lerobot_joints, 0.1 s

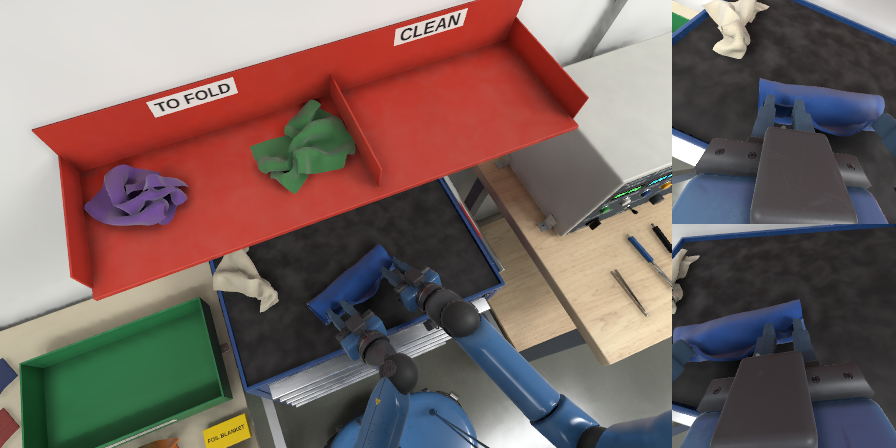R joints -20 -15 110 -5 -37 6, 509 -75 58, 82 23 -53, 28 -96 0, 26. L joints -43 -13 109 -52 -67 68, 461 84 59, 82 24 -53, 28 -96 0, 26. Torso joints 841. Base. Camera 238 157 991, 42 -14 -90, -37 -93 -2
{"right_j1.pos": -19.7, "right_j2.pos": -14.9, "right_j3.pos": 109.9, "right_j4.pos": -5.2, "right_j5.pos": -36.9, "right_j6.pos": 6.1, "right_grip.pos": 27, "left_j1.pos": -42.8, "left_j2.pos": -13.5, "left_j3.pos": 109.0, "left_j4.pos": -52.0, "left_j5.pos": -67.4, "left_j6.pos": 67.6, "left_grip.pos": 28, "t1.pos": 840.9, "forward.pos": 0.0, "left.pos": 0.0, "turn_left.pos": 0.0}

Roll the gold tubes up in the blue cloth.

{"right_j1.pos": -19.5, "right_j2.pos": -15.6, "right_j3.pos": 111.2, "right_j4.pos": -4.8, "right_j5.pos": -38.2, "right_j6.pos": 5.6, "right_grip.pos": 27, "left_j1.pos": -43.2, "left_j2.pos": -13.8, "left_j3.pos": 110.0, "left_j4.pos": -51.2, "left_j5.pos": -68.3, "left_j6.pos": 67.0, "left_grip.pos": 28, "t1.pos": 840.9, "forward.pos": 0.0, "left.pos": 0.0, "turn_left.pos": 0.0}
